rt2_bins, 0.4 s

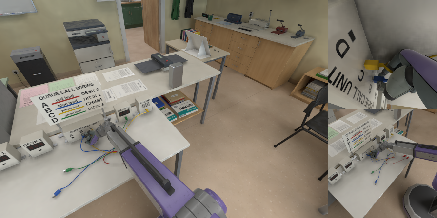R 834 164 43, 74 67 -1, -15 15 -98, 0, tips 12 39 120, 16 60 122, 7 33 70, -8 29 64, -17 31 56. Base. Camera 22 121 828, 60 -45 -66, -60 -80 0

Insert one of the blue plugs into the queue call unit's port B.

0 134 127 129 138 137 128 253 128 129 128 128 127 127 128 128 128 128 128 128 128 128 128 128 128 128
